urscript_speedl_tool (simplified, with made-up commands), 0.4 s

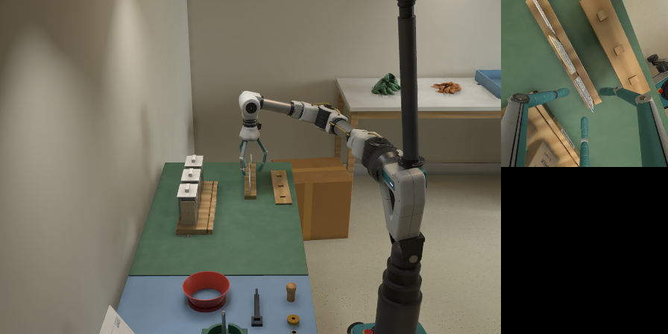R -8 1040 2176, -1 100 1, 52 1 -85, 68, tips 0 -40 199, 35 20 200, -35 20 200. Base. Camera 1156, 0 43 90, 100 0 0

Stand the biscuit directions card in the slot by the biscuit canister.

speedl(in_tool([-0.001, 0.001, 0.000, 0.00, 0.01, 0.02]), a=5)
rq_move(157)
set_thumb([0.000, 0.000, 0.000])
set_index([0.000, 0.000, 0.000])
set_middle([0.000, 0.000, 0.000])
set_base([0.000, 0.000, 0.000])
